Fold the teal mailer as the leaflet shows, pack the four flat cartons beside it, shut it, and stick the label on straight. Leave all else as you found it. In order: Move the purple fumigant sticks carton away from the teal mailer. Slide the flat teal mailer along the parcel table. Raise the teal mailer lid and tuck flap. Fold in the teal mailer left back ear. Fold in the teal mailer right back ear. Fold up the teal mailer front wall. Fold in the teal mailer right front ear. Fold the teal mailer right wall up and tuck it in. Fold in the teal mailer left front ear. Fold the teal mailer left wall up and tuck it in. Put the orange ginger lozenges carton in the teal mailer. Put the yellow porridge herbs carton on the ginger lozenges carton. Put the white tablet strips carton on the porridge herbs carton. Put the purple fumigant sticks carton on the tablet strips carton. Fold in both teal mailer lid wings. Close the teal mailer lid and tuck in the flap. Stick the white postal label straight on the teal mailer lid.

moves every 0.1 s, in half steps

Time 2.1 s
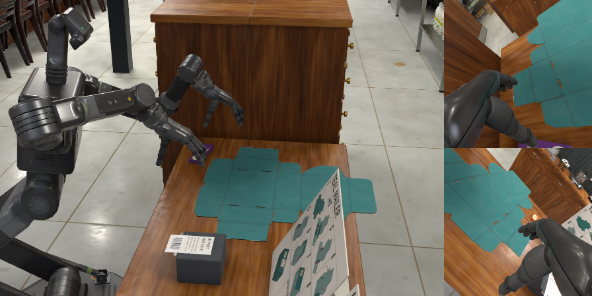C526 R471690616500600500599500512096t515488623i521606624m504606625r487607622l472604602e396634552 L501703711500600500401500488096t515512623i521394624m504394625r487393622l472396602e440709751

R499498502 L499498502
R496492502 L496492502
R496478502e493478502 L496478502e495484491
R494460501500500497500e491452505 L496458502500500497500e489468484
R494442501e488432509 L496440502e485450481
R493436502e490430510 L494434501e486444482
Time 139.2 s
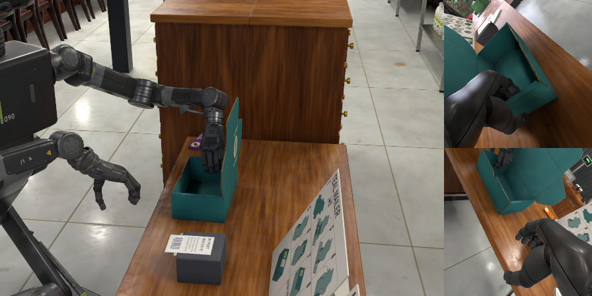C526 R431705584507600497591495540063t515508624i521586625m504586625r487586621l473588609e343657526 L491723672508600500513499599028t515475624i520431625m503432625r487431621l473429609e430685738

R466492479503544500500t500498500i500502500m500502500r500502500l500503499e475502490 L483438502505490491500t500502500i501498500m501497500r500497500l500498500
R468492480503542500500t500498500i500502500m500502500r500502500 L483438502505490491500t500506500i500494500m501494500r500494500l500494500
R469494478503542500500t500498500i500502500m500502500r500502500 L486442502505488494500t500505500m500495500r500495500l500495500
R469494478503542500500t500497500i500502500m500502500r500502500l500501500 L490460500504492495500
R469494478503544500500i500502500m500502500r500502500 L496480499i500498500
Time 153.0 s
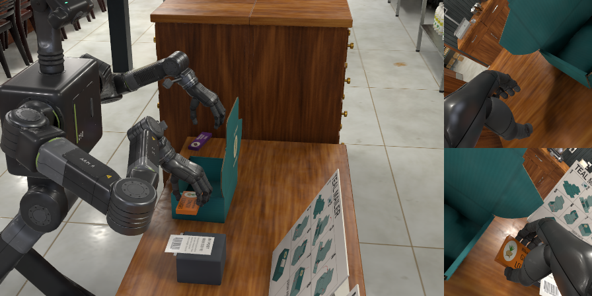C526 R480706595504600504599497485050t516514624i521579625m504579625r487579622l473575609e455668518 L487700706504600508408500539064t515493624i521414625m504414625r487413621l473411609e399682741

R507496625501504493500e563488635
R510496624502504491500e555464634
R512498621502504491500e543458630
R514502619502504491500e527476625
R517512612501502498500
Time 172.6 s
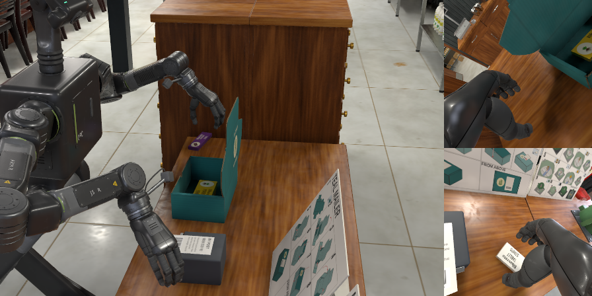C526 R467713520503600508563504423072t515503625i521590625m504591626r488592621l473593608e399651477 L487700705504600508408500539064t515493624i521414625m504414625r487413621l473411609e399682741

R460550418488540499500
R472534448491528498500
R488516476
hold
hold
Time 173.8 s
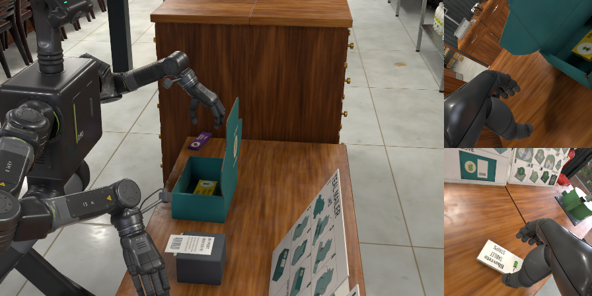C526 R463719511505600502550499414072t515503625i521590625m504591626r488592621l473593608e395652477 L487700705504600508408500539064t515493624i521414625m504414625r487413621l473411609e399682741

R500532500
R500562503502500501500
R500574503
R502560501t500502500i500497500m500497500r500496500l500497501e519516505
R501540498t500504500i500495500m500495500r500494500l500495501e513508503
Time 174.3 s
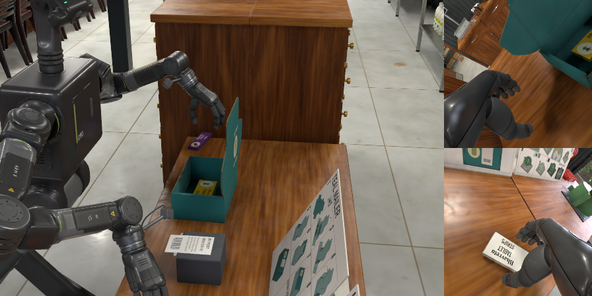C526 R463731511504600503550500414070t515504625i521589625m504589626r488590621l473591608e398656477 L487700705504600508408500539064t515493624i521414625m504414625r487413621l473411609e399682741

R500528500i500495500l500496501
Rt500504500i500495500m500495500r500494500l500494500
R500506500t500504500i501495500m500495500r500495500l500494500
Rt500504500i501495500m500495500r500495500
Rt500504500i500495500m500495500r500495500l500495500
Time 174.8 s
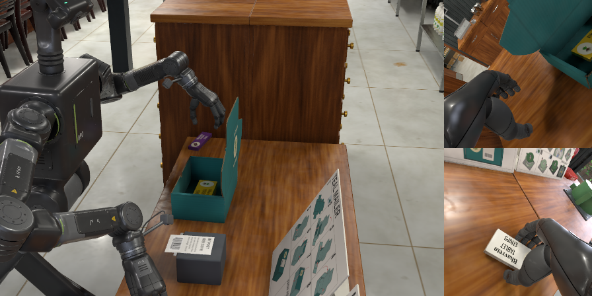C526 R463734512504600503550500414057t515510625i521581625m504582626r488581621l473583609e399656478 L487700705504600508408500539064t515493624i521414625m504414625r487413621l473411609e399682741

Rt500504500i500495500m500495500r500495500l500494500
Rt500504500i500495500m500495500r500495500l500494500
Rt500504500i500495500m500494500r500495500l500494500
Rt500504500i500495500m500494500r500496500l500494500
Rt500499500i499500500m500494500r500496500l500495500
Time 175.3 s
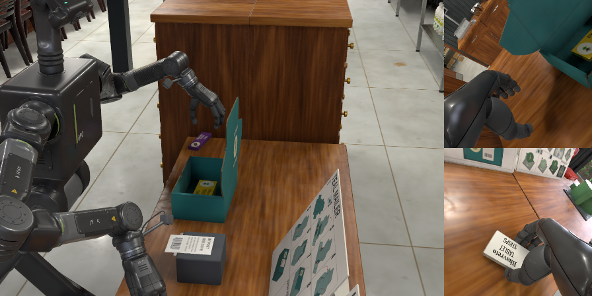C526 R463734511504600503550500414047t515513625i521575625m504575626r488575621l473573609e399656478 L487700705504600508408500539064t515493624i521414625m504414625r487413621l473411609e399682741

Rt500504500i500499500m500499500r500496500l500498500
Rt500511499i500497500m500499499
Rt500518498i500493499m500499499r500499500
Rm500497499
Rt500517497i500491498m500494498l500498500
hold
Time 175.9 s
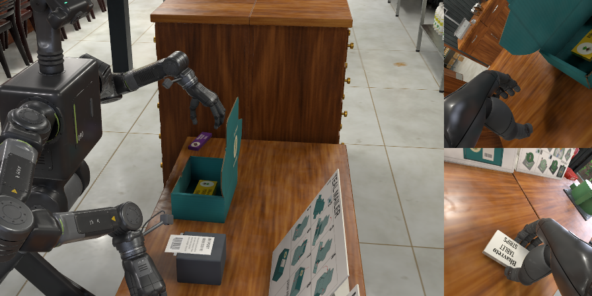C526 R463734511504600503550500414045t516515625i521575625m504575626r487574622l473572609e399656478 L487700705504600508408500539064t515493624i521414625m504414625r487413621l473411609e399682741

R503476500
R504432501m500494499
R508398509501496498500
R514396524503488500500
R526416545506476502500
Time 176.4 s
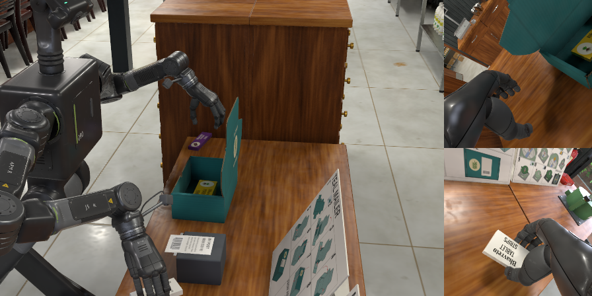C526 R464719513505600504553500415045t516515624i521575625m504574626r487574622l473570609e396652477 L487700705504600508408500539064t515493624i521414625m504414625r487413621l473411609e399682741

R538438565509466502500
R542454583510460503500
R540466595509458502500e564496512
R532476606506458502500
R527486615504460501500
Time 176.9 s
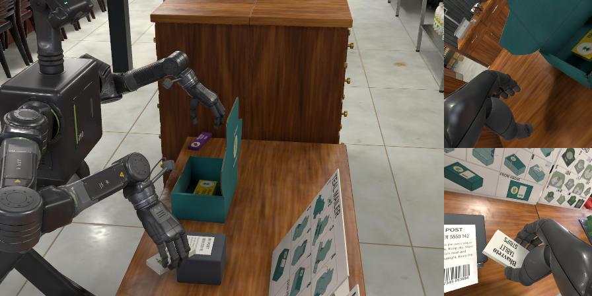C526 R472709530501599510573506432045t516515624i521575625m504574626r487574622l473570609e408651479 L487700705504600508408500539064t515493624i521414625m504414625r487413621l473411609e399682741

R520494622502462501500
R519496626500462500500
R516498626500462500500t499516498
R516498626500462500500e602514564
R514498625501466498500e599510572
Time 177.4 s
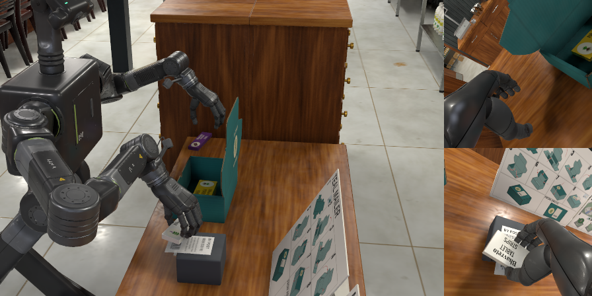C526 R476707562497599510592507461045t515515624i521574625m504574626r487574622l473570609e432656490 L487700706504600508408500539064t515493624i521414625m504414625r487413621l473411609e399682741

R513496624501470496500e596510585
R509498626502478494500e593516595
R507496625501486493500e591518608
R504496625502492491500e582520617
R503496626501494488500e574516626
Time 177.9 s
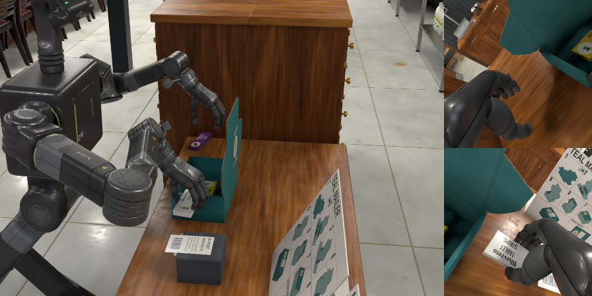C526 R479707589499600510597503477045t515514624i521574625m504574626r487574622l473570609e454659513 L487700706504600508408500539064t515493624i521414625m504414625r487413621l473411609e399682741

R503494626501494488500e562512629
R504494625501494488500e551508630
R506498623502494491500e539508629
R509504619501496493500e528510620
R517512612499496494500e518508618
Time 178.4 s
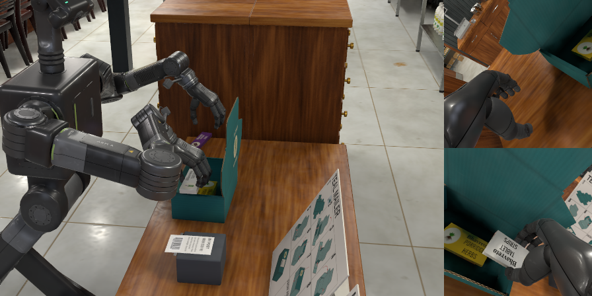C526 R480706618506599510598496481045t515514624i521574625m504574626r487574622l473570609e466662543 L487700706504600508408500539064t515493624i521414625m504414625r487413621l473411609e399682741

R525518605498498499500e509508609
R527532589496498505500e502510592
R528544575497500508500
R525556550497500508500e489534557
R517564523497500508500e483552532
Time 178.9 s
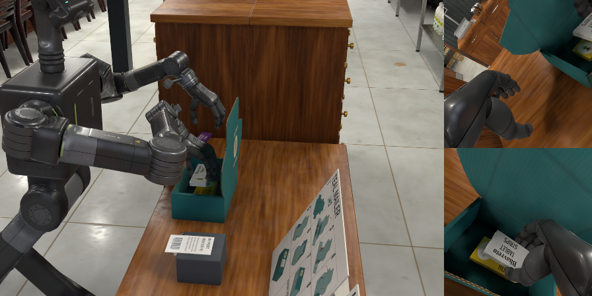C526 R487715642504600507598497482045t515514624i521574625m504574626r487574622l473570609e466665563 L487700706504600508408500539064t515493624i521414625m504414625r487413621l473411609e399682741

R509562505497500508500e480560512
R502552497e479558504
R501534496500500500500e483544502
Re489524501
hold
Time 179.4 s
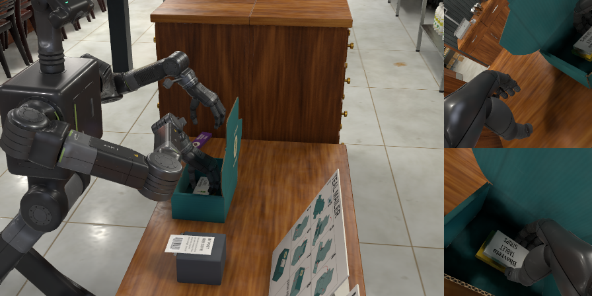C526 R488726642501600505598500482045t515514624i521574625m504574626r487574622l473570609e462676564 L487700706504600508408500539064t515493624i521414625m504414625r487413621l473411609e399682741

hold
hold
hold
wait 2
R498498496
hold
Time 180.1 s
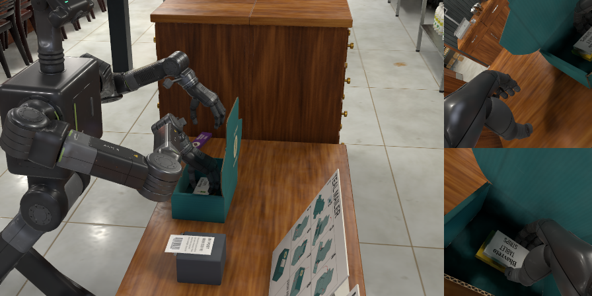C526 R488726642501600505598500482045t515514624i521574625m504574626r487574622l473570609e462676564 L487700706504600508408500539064t515493624i521414625m504414625r487413621l473411609e399682741

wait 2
R500500497
R500502497t500512498i499494499m500496499
Rt500504500i500498500m500499500r500499500
Rt500499500i500501500m500501500r500501500l500501500
Rt500499500m500502500r500502500l500502500
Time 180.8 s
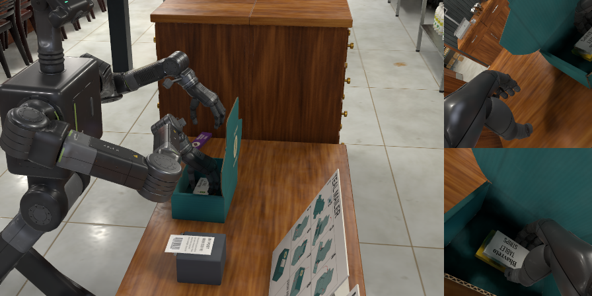C526 R487726642501600505598500482046t515514624i521575625m504574626r487574622l473570609e462677564 L487700706504600508408500539064t515493624i521414625m504414625r487413621l473411609e399682741

Rt500499500i500502500m500502500r500503500l500503500
R500500500t500498500i500502500m500503500r500503500l500503500
Rt500495500i500506500m500507500r500507500l500507500
Rt500494500i500508500m500508500r500509500l500514500
Rt500497500r500507500l500511500
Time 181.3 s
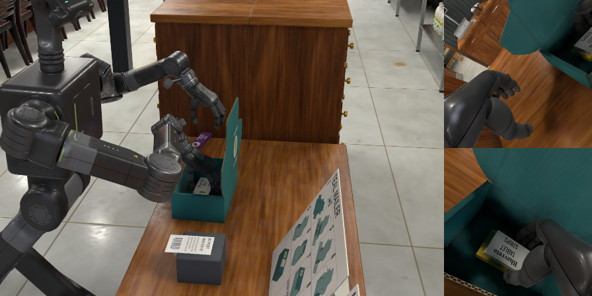C526 R487726642501600505598500482060t515508624i521583625m504583626r487583622l473582609e462677564 L487700706504600508408500539064t515493624i521414625m504414625r487413621l473411609e399682741

Rl500506500
R500498497t500501500l500503500
Rt500501500
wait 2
R498494499
R497474500497500500500
R493450499496500499500
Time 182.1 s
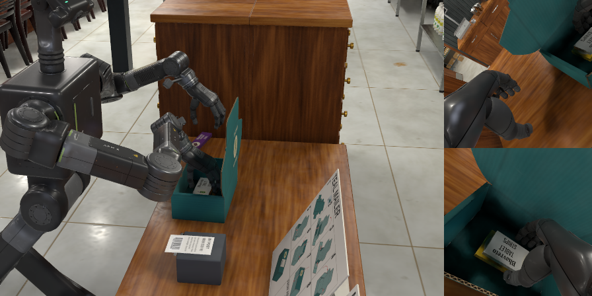C526 R487723642501600505598500482061t515508624i521585625m504585626r487585622l473587609e462676564 L487700706504600508408500539064t515493624i521414625m504414625r487413621l473411609e399682741

R487428490495500496500
R480420480498498496500t500501500i500499500m500499500l500499500
R478428463501492496500e517460465
R479446448501482498500t500502500i500498500r500498500l500498500e520446442
R485468438500472500500t500505500i500497500m500498499e516448421
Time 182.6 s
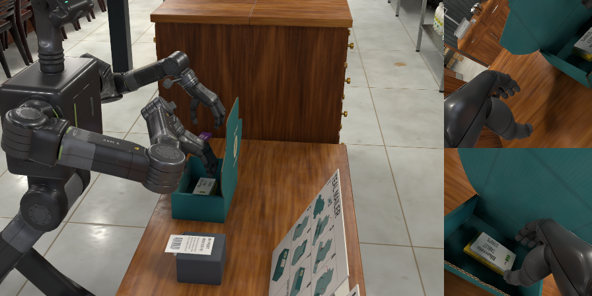C526 R483709637504600504599497487060t515509624i521584625m504584626r487585622l473586609e466668559 L487700706504600508408500539064t515493624i521414625m504414625r487413621l473411609e399682741

R489482436498464503500t500502500i500498500m500498500l500498500e506464411
R489492436496460502500t500503500i500498500r500498500e496478408
R489492436496458502500t500507500i500496500m500497500r500498500l500498500e490480406
R489492436496458502500t500501500i500499500m500499500r500498500
R489490436496460505500t500506500i500496500m500498500r500498500l500498500
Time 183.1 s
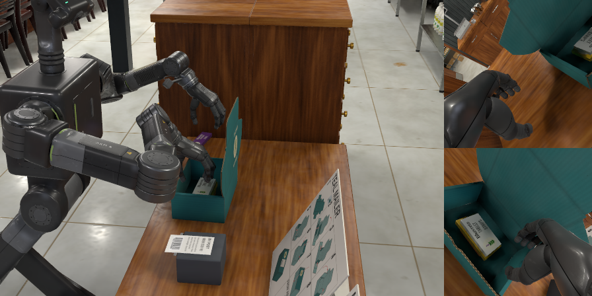C526 R480706621501600502598498522050t515515625i521580625m504581625r487582622l473583609e465661537 L487700706504600508408500539064t515493624i521414625m504414625r487413621l473411609e399682741

R489490436496460505500t500499500i500500501r500498500
R491490440496462502500t500499500i500500501
R493494457497474500500i500501500
R496496479500488500500
hold
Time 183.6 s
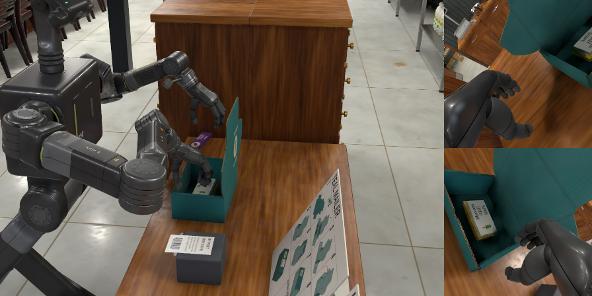C526 R478705611500600500591500542050t515515625i521579626m504580626r487580622l473582609e459658521 L487700705504600508408500539064t515493624i521414625m504414625r487413621l473411609e399682741

hold
R501500498
hold
hold
R500500497
R500500497
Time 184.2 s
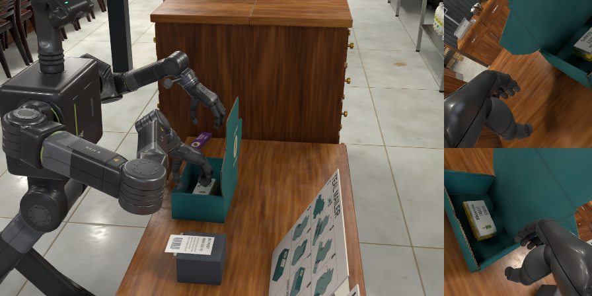C526 R478705611500600500591500542050t515514625i521579625m504580626r487580622l473582609e459658520 L487700706504600508408500539064t515493624i521414625m504414625r487413621l473411609e399682741

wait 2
B499500500
B493501500
B481504500
B466506501
B453508501
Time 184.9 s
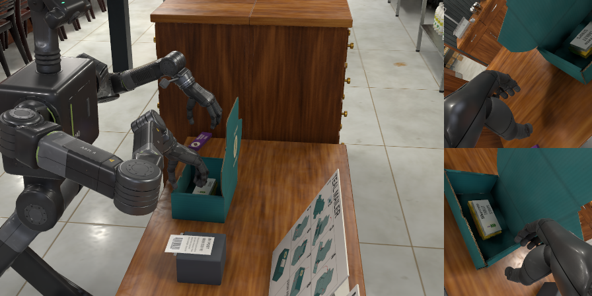C526 R473706613499600500591501542050t515514625i521579625m504580626r487580622l473582609e452658523 L482700708503600508408500539064t515493624i521414625m504414625r487413621l473411609e392682743

B445510501
B442511501
B442510501
B446509501
B454508500
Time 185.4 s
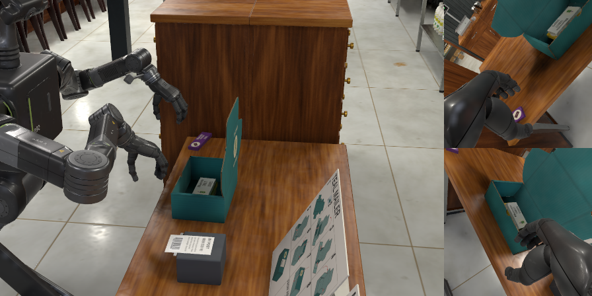C526 R444705623500600500591500542050t515514624i521579625m504580626r487580622l473582609e425658532 L452700718504600507408500539064t515493624i521414625m504414625r487413621l473411609e364682752

B466506500
B480504500
hold
hold
hold
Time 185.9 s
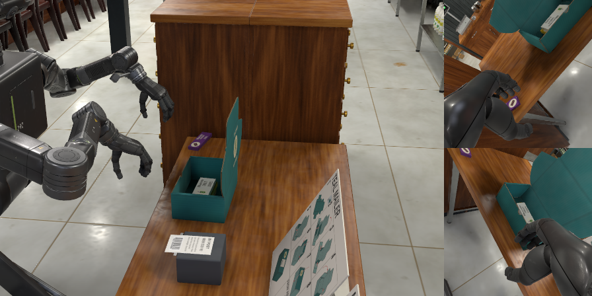C526 R435705626500600500591500542050t515514625i521579625m504580626r487580622l473582609e415658535 L443700721504600508408500539064t515493624i521414625m504414625r487413621l473411609e355681756

hold
hold
hold
hold
hold
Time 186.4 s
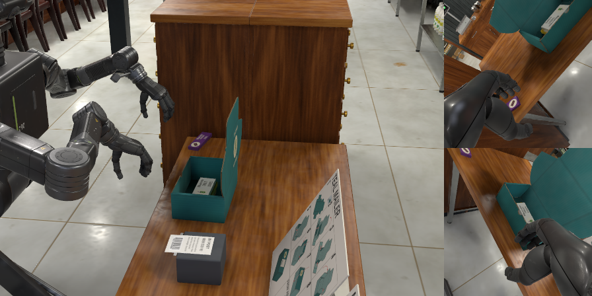C526 R435705626500600500591500542050t515514625i521579625m504580626r487580622l473582609e416658535 L443700721504600508408500539064t515493624i521414625m504414625r487413621l473411609e355682755

hold
R518498486497486498500t500501500i500499500m500499500r500499500l500499500 L533516516500498500500
R537498475495472494500r500498500 L565534533503496500500
R553498465493462492500t500505500i500497500m500498500 L590548547503494500500
R557500463493462492500t500502500i500498500l499499500 L593550547504494498500
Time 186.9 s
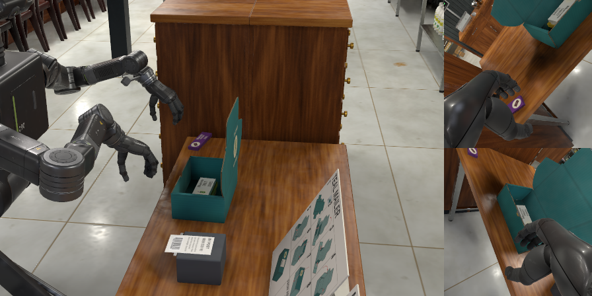C526 R441705622503600497584499555048t515516625i521578625m504579625r487579622l473581609e413656530 L453705725503600509407500537065t515493624i521414625m504414625r487413621l473411609e360679757

R554498463493462492500t500504500i500497500m500498500 L592548548504494498500
R553498465495462491500t500501500i500499500m500499500r500499500l500498500 L592548548504494498500
R551496466495462491500t500499500m500499500 L590546550502494497500
R550498465495462491500t500499500m500499500r500498500l500498500e486476476 L584544545502494497500
R551498464493462492500 L558528530
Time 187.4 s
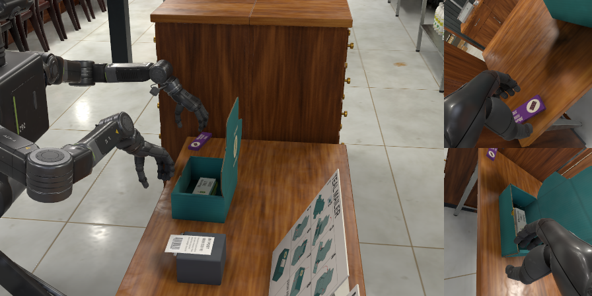C526 R453705614511599494563498578044t515517625i521576625m504577625r487577622l473579609e409652523 L474717737503599511406499533065t515493624i521414625m504414625r487413621l473411609e375674758

R552498462493462492500i500499500r500498500 L527512511
R551498464495462491500t500501500m500499500l500499500
R551496464493462489500l500499500
R550496465493462489500t500505499i500497499m500498499r500499500
R549496467493464492500t500501500i500499500m500499500l500499500
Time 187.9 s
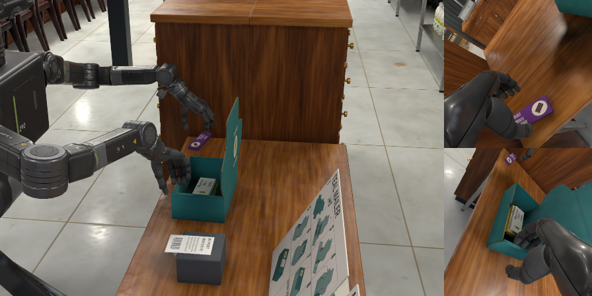C526 R466705606520598493536499593041t515519624i521575625m504575625r487575622l472578609e408649521 L477719739503599511405500532065t515493624i521414625m504414625r487413621l473411609e377675756

R533498477496474495500 L501498498
hold
hold
hold
hold
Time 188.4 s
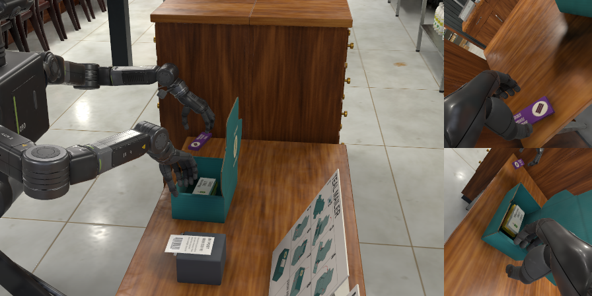C526 R471705603523597494526500597040t515519625i521574625m504575625r487575622l472577609e408650521 L478719739504599511405500532065t515493624i521414625m504414625r487413621l473411609e378675756

hold
L496496499
R496496499
hold
L497496500
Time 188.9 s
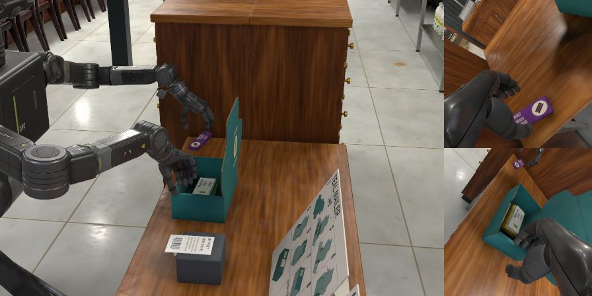C526 R470704603523597494526500597040t515519625i521574625m504575625r487575622l472577609e408649521 L477719739504599511405500532065t515493624i521414625m504414625r487413621l473411609e377675757

hold
hold
L498530499
L498558499501500498500
L497572498
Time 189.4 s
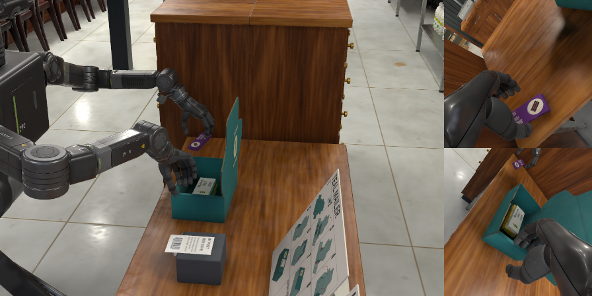C526 R470704603523597494526500597040t515519625i521574625m504575625r487575622l472577609e408649521 L477726739504599511405500532065t515493624i521414625m504413625r487413621l473411609e377677756

L498556499t500495500i500504500m500503500r500503500l500503500
R498498499 L497540498t500493500i500506500m500505500r500505500l500505500
L498526499i500506500r500505500
Lt500495500i500506500m500505500r500505500l499504500
L498504499t500496500i500505500m500505500r500505500l500505500
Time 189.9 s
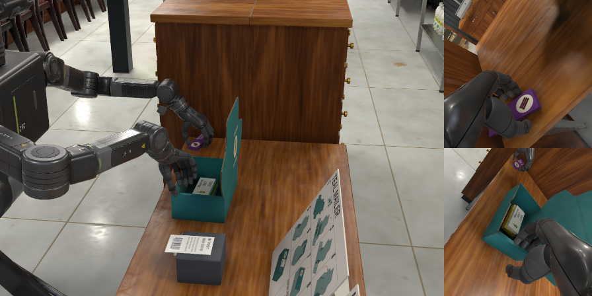C526 R470704603523597494526500597040t515519625i521574625m504575625r487575622l472577609e408649521 L477734739504599512405500532052t515487624i521420625m504419625r487418621l473416609e376682753

Lt500496500i500505500m500505500r500505500l500505500
Lt500496500i500505500m500505500r500505500l500505500
Lt500496500m500505500r500505500l500505500
Lt500496500i500504500m500505500r500505500l500505500
Li500504500m500505500r500505500l500505500
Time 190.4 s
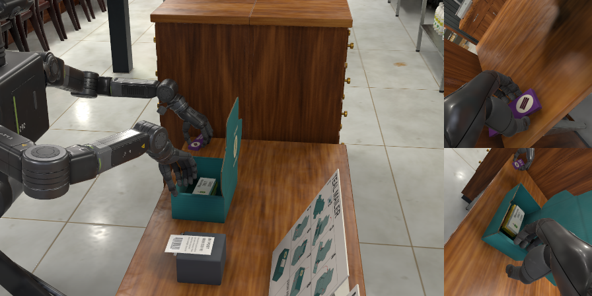C526 R470704603523597494526500597040t515519625i521574625m504575625r487575622l472577609e408649521 L477734739504599512405500532039t515481624i521427625m504427625r487427621l473425609e376682753

Lt500497500m500505500r500505500l500505500
Lt500501500i500504500m501500500r500505500l500505500
Lt500497500i500501500m500501500r500504500
Lt501491499i500502500m500501499r500501500
Lt501484498i500504499m500504499r500501500
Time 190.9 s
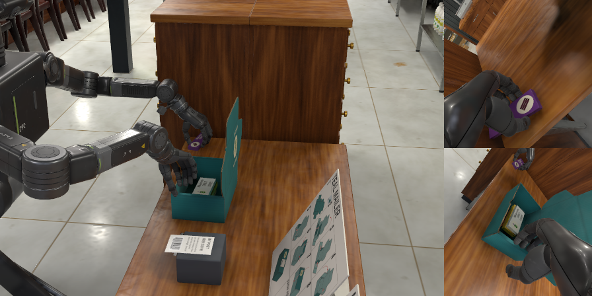C526 R470704603523597494526500597040t515519625i521574625m504575625r487575622l472577609e408649521 L477734739504599512405500532037t515481624i521429625m504429625r487430622l473431609e376682753

Lt501484497i500505499
Lt500485497i500508499m500506499l500502500
Li500509498r500503499
R499498479 L498474499
R500498447498496499500e476498472 L498432499
R502500416500494497500e462498455 L501396493
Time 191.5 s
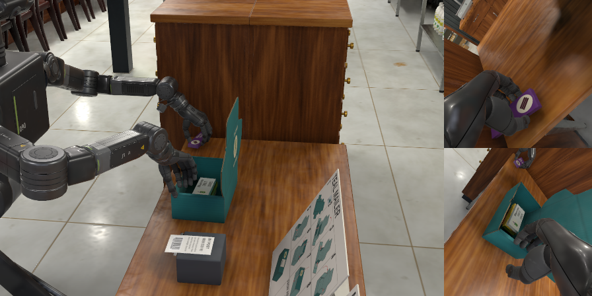C526 R470704600523597494525500597040t515519625i521574625m504575625r487575622l472577609e406649519 L477730739504599512405500532035t515479624i521429625m504429626r487432621l473433609e376680755

R500498402501492498500 L499386484
R500500419501494498500 L500402467
R500498454500496500500 L503424447499498502500
L506452421497496500500
L509474401496494499500
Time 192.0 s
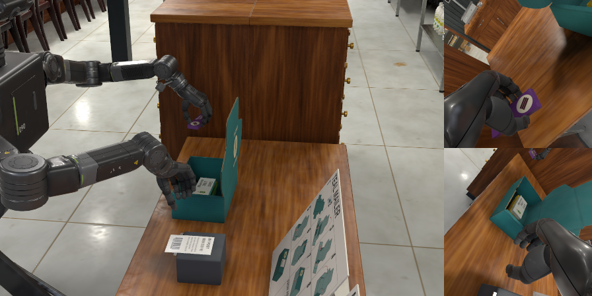C526 R471704585524597495521500598040t515519625i521574625m504575625r487575622l472577609e400650512 L478709730504599511405500531035t515479624i521430625m504429626r487432621l473433609e380674756

L509486388497494498500
R497498498 L509490381497494498500
L509492375497494498500
L509492375495494496500
L509492378497494498500
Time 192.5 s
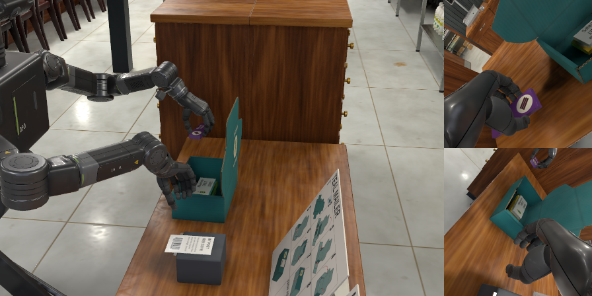C526 R471705585524597495521500598040t515519625i521574625m504575625r487575622l472577609e400650512 L480708703505600509403503526035t515479624i521430625m504429626r487432621l473433609e393684746

L508492379497494498500r501500500
L509492378497494498500
L507494377497494498500
L508492379497494498500
L507494377497494498500
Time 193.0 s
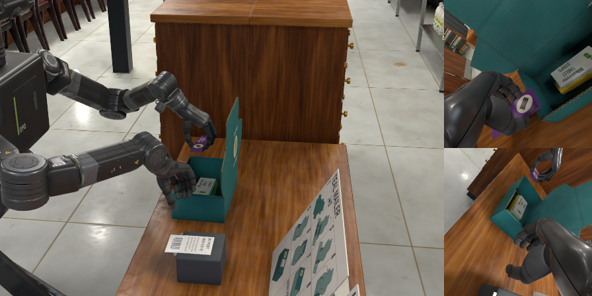C526 R471705585524597495521500598040t515519625i521574625m504575625r487575622l472577609e400650512 L483707674506600506402505521035t515479624i521430625m504429626r488432621l473433609e407693729

L508494382497494498500
L508500382497496498500
L506506388498496499500
L503514391502498501500
L502522400505500504500
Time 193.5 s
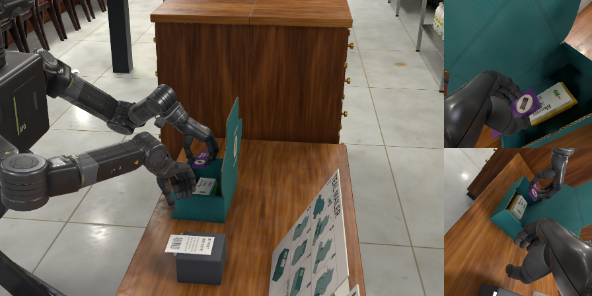C526 R471705585524597495521500598040t515519625i521574625m504575625r487575622l472577609e400650512 L485708647506600505402505517035t515479624i521430625m504429626r488432621l473433609e418697707

L501530407506500502500
L502540428508500503500
L505550458509500505500
L507550485508500506500
L504544498t499485497m501506498r499499501
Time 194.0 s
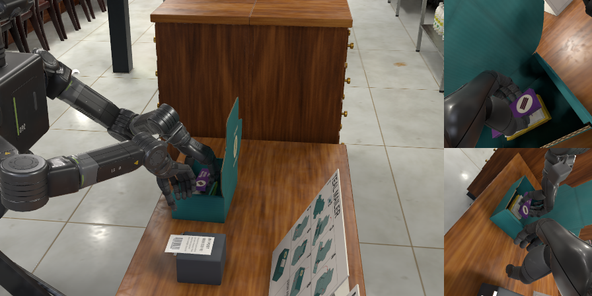C526 R471705585524597495521500598040t515519625i521574625m504575625r487575622l472577609e400650512 L486717633502599512402500517035t515479624i521430625m504429626r488432621l473433609e421698694

L499530502
hold
L498504503
L499500502
hold
